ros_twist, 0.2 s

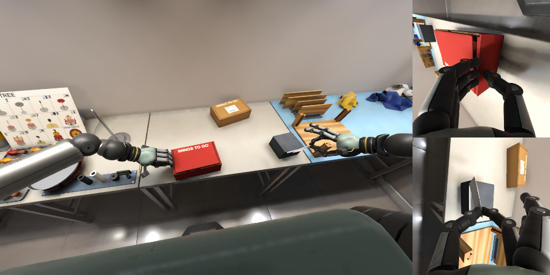R 406 -542 160, 58 42 -70, 70 18 69, 0, tips 0 -7 143, 23 77 145, 0 4 146, -23 88 141. L 462 116 82, 6 -71 -71, -5 70 -71, 4, tips 0 12 145, 23 -10 147, 0 -10 147, -23 -10 147. Base. Head -9 52. Camera 125 -12 666, 61 -9 -78, -15 -99 0

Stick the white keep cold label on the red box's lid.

right_twist: {linear: {x: 0.029, y: 0.141, z: 0.038}, angular: {x: -0.07, y: 0.69, z: -0.08}}
right_gripper: {position: 0.000}
right_thumb: {thumb_x: 0.000, thumb_y: 0.000, thumb_z: 0.000}
right_index: {index_x: 0.000, index_y: 0.000, index_z: 0.000}
right_middle: {middle_x: 0.000, middle_y: 0.000, middle_z: 0.000}
right_ring: {ring_x: 0.000, ring_y: 0.000, ring_z: 0.000}
left_twist: {linear: {x: 0.000, y: 0.000, z: 0.000}, angular: {x: 0.00, y: 0.00, z: 0.00}}
left_gripper: {position: 0.003}
left_thumb: {thumb_x: 0.000, thumb_y: 0.000, thumb_z: 0.000}
left_index: {index_x: 0.000, index_y: 0.000, index_z: 0.000}
left_middle: {middle_x: 0.000, middle_y: 0.000, middle_z: 0.000}
left_ring: {ring_x: 0.000, ring_y: 0.000, ring_z: 0.000}
cmd_vel: {linear: {x: 0.000, y: 0.000}, angular: {z: 0.00}}
head: {pan: 0.00, tilt: 0.00}
